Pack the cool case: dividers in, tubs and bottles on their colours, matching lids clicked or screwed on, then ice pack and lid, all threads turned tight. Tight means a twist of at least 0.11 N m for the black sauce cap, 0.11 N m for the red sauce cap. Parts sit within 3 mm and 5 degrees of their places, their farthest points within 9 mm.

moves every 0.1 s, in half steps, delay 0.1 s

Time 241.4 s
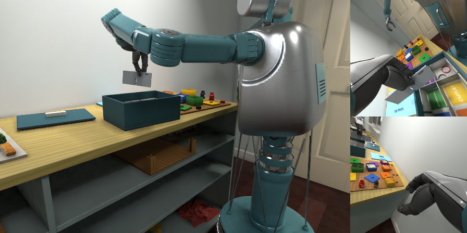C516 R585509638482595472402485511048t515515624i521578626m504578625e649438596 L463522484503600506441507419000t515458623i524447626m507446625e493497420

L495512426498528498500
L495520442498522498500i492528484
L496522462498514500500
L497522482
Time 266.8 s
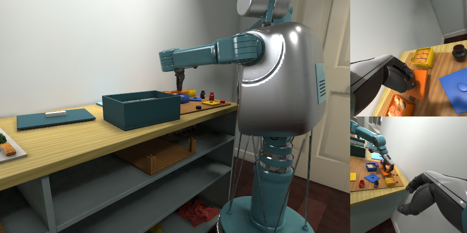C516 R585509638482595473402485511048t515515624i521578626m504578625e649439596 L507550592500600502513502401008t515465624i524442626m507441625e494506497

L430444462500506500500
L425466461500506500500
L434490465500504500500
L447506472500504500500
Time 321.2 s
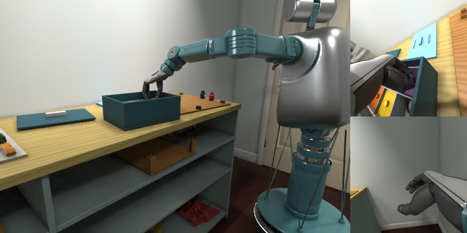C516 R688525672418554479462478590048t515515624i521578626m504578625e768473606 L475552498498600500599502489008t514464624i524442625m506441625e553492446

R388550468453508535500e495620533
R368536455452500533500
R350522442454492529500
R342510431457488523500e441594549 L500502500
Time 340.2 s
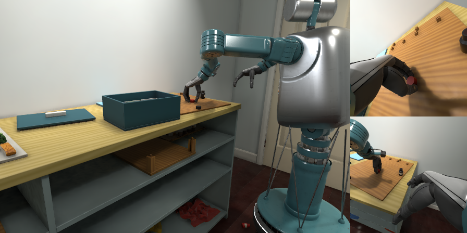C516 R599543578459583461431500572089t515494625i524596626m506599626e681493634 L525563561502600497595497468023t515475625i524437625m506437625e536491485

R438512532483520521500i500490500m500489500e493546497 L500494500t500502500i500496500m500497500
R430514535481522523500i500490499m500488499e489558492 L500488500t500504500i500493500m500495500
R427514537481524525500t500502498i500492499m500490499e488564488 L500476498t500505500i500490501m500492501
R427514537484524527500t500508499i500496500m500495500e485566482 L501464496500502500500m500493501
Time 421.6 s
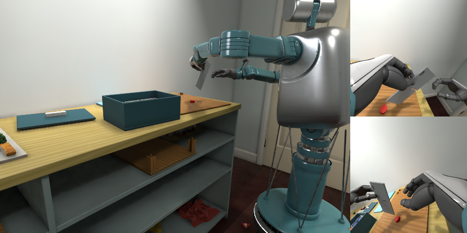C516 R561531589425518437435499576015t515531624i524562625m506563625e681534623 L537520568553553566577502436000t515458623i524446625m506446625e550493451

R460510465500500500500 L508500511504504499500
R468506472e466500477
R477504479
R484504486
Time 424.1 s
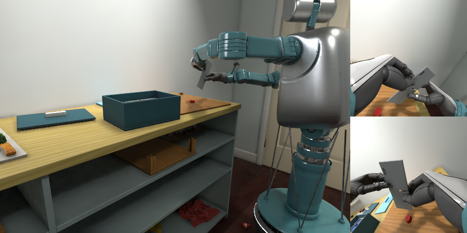C516 R544536575422517439438500579000t515542624i524554625m507554624e663537608 L539520571556550566575504434000t515459624i524446625m506446625e548494453

Ri493474485 Lt500501500i500498500m500498500
L500498500t500501500i500498500m500498500
L500498498t500505500i500495500m500495500
L495496495t500509500i500493500m500493500
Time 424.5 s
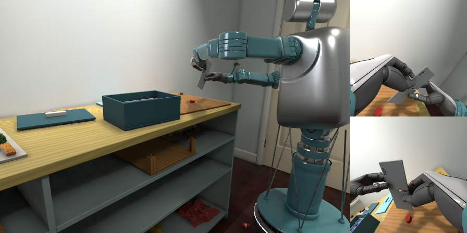C516 R544535575422517439438500579000t515542624i524554625m506554624e663537608 L539520570556550566575504434004t515461624i524443625m506443625e548494452

L493494493500502502500t500507500i500495500m500495500
L493486495495502507500
L495478497486502512500
L498470500479502519500
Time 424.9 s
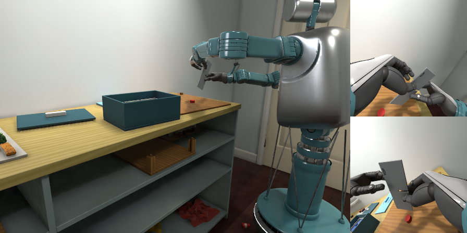C516 R544536575422517439438500579000t515542624i524554625m506554624e663537608 L538518569555552565574505433017t515469624i524437625m506437625e549494452

L498466502475502524500
L505468507474502526500
L510472511474502526500
L514476514474500528500
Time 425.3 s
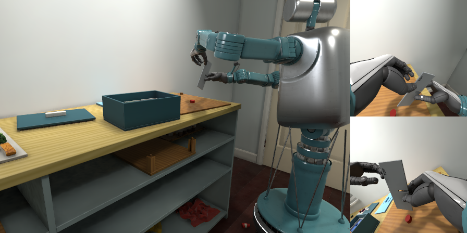C516 R544535575422517439438500579000t515542624i524554625m506554624e663537608 L538512570545573552572505431017t515469624i524437625m506437625e546494456

L515476516474500528500
L515476516474500528500e473492561
L514478514472500528500e474490569
L516478514472500528500e476486572
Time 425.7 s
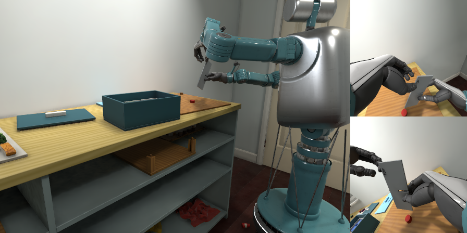C516 R544535575422517439438500579000t515542624i524554625m506554624e663537608 L540508572531587539571506430017t515469624i524437625m506437625e541494467

L517480516474500528500
L517478516474502528500
L516482514472502528500
L517488516472500528500
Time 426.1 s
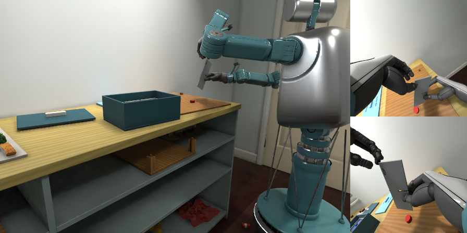C516 R544535575422517439438500579000t515542624i524554625m506554624e663537608 L543503574509598519569507428017t515469624i524437625m506437625e537491482

L519494517474500528500
L521500517474500528500
L521504517474500528500
L518508515474502526500e511466559
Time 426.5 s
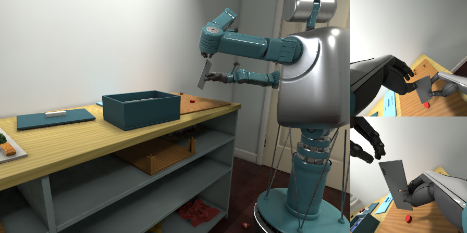C516 R544535575422517439438500579000t515542624i524554625m506554624e663537608 L546502577488599499567507427017t515469624i524437625m506437625e536486498

L518508515476502526500e514460551
L516506512481500521500e514460536
L512504510484500517500e515462530
L507504507488500512500e509470519
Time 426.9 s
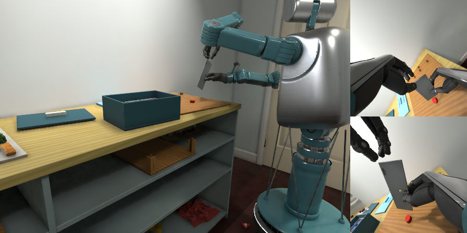C516 R544535575422517439438500579000t515542624i524554625m506554624e663537608 L549504579472595484566507425017t515469624i524437625m506437625e539479509

Rt509546467m498477485 L505504505493500507500e508484513
L502502502497500505500
L502500500
hold
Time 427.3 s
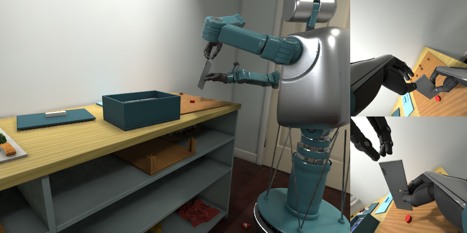C516 R544536575422517439438500579000t515542624i524554625m506554624e663537608 L549504580467592479566507425017t515469624i524437625m506437625e541475512

hold
hold
L491508495506496497500e498498484
L485518492507494495500e495492468
L484522490506496497500
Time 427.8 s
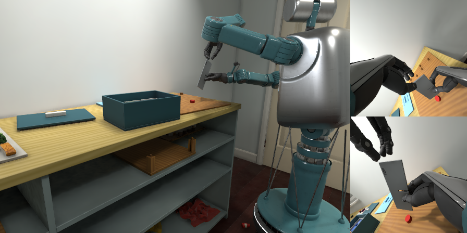C516 R544535575422517439438500579000t515542624i524554625m506554624e663537608 L549505580467592480566507425017t515469624i524437625m506437625e540474511

L491522493t500499500i500503500m500502500
L495516497t500497500i500505500m500505500
L498508498i500505500
Lt500497501i500505500m500505500
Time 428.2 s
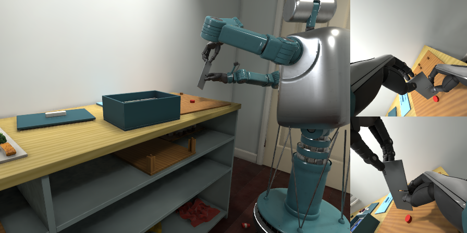C516 R544535575422517439438500579000t515542624i524554625m506554624e663537608 L547509578469593482568508427014t515468624i524440625m506439625e539475508

L500502500t500497501i500505500m500505500
Lt500496500i500506500m500505500
Lt500494500i500506500m500505500
Lt500494500m500504500
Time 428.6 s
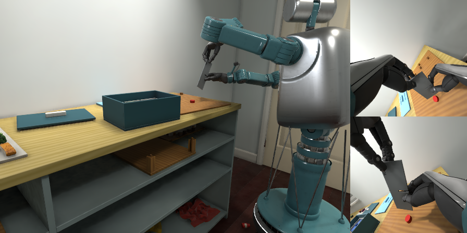C516 R544535575422517439438500579000t515542624i524554625m506554624e663537608 L547509578469593482568508427005t515465625i524445626m506445625e539475508

Lt501491497i498506498m500504498
Lt503471486i495515493m499513492
Rt506537478i495479489m499482489 Lt507456471i493524487m498521485
Rt502514495i498493497m500493497 Lt508452465i493526484m496523483
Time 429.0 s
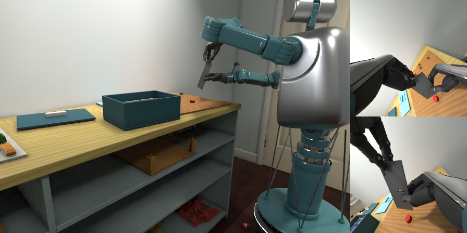C516 R544536575422517439438500579000t515542624i524554625m506554624e663537608 L547509578469593482568508427000t515462625i524448626m507448625e539475508

R502500502t500499500i500501500m500501500e499490506 Lt508452466i492528484m495524484
Rt500499500m500501500e500486510 Lm497525483
Rt500499500i500502500m500502500
Rt500499499i500502500m500502500
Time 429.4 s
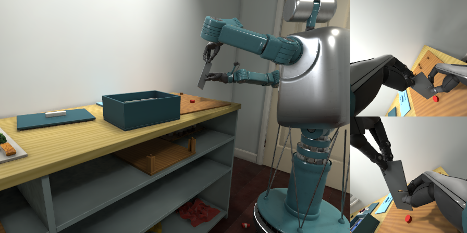C516 R544535575422517439438500579001t515539624i524555626m506556625e663536609 L547509578469593482568508427000t515460624i524449626m506448625e539475507

R502500502t500494499i500505500m500506500
R509498507t500490499i500507500m500508500
R516496514t500492500m500505500 L500496500
R528494522t500496501 L502482502
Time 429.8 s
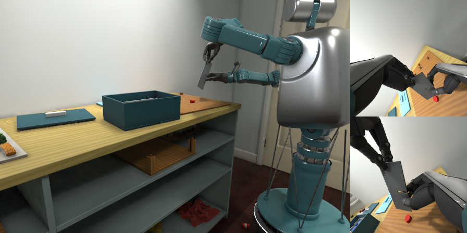C516 R545535575422517439438500579012t515534623i524560626m506562625e664535610 L547509578469593482568508427000t515460624i524449626m506448625e539475507

R537492529 L500466500502498500500e508476499
R541492532 L476466485504492499500e504476475
R537492529 L442476466506484499500e497492450
R523496519 L416486450508478499500e490512435
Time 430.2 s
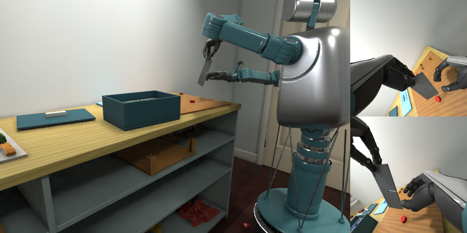C516 R551534580422517439438500579019t515530624i524563626m506563625e671535616 L546505578469594483568509428000t515460624i524449626m506448625e540472506

R514496510 L402488442508476501500e491518428
L400490440508476501500
R502500502 L398490440508474501500
L398490440508474501500
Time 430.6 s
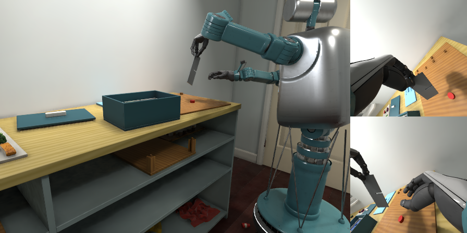C516 R556533583422517439438500579018t515530624i524563626m506563625e674535619 L526501566473595483580513441000t515460624i524449626m506448625e538475492

L398490440510474500500
L400490440510474500500
L400490440509474503500
L407490435509474503500e505512467
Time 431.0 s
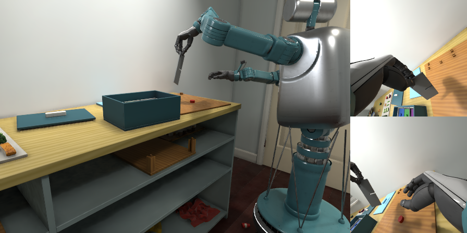C516 R556533584422517439438500579018t515530624i524563626m506563625e674535619 L507500556476596485589515457000t515460624i524449626m506448625e538480482

L418492427510472500500e507510465
L440492410512468500500e511514452
L460494395512466502500
L471494387512464502500
